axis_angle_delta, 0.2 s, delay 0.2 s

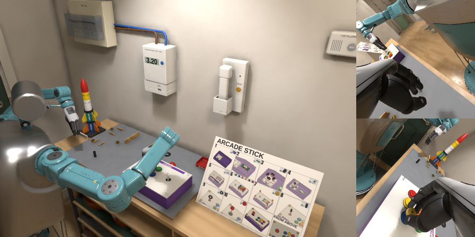R 410 -454 131, 0 1 -100, 17 99 1, 13, tips 15 33 124, 24 61 125, 6 60 125. L 387 76 143, 0 0 -100, 18 98 0, 15, tips 15 -32 124, 24 -62 125, 6 -61 125. Base. Camera -238 -1089 842, 71 53 -46, 59 -80 -1

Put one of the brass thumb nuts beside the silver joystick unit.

right position: -3.5 -9.3 0.3; rotation: -0.23 0.10 -0.97 1.9; gripper: 0.0; thumb: 0.1 1.4 -0.4; index: -0.1 -0.7 -0.2; middle: 0.0 -0.7 -0.3
left position: 0.0 0.0 0.0; gripper: 1.5; thumb: 0.0 0.0 0.0; index: 0.0 0.1 0.1; middle: 0.0 0.1 0.0
base: 0.0 0.0 0.0
